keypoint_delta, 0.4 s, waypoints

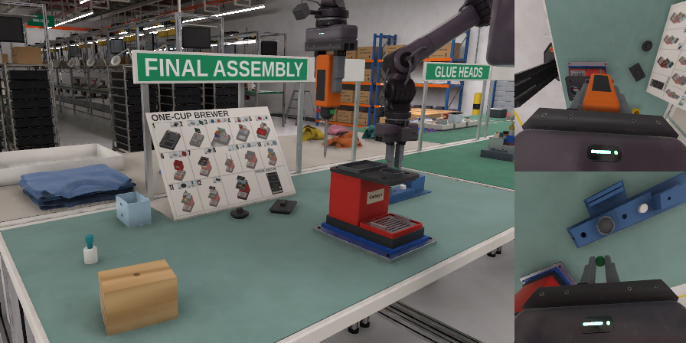R 386 253 1150, 1 100 0, 94 -1 33, 16. L 152 28 912, 0 100 1, -55 -1 84, 42. Base. Camera 374, 0 23 97, 100 -1 0

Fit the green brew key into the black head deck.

R461449407518499489483500510 L419509423504499489495499507 B500500499
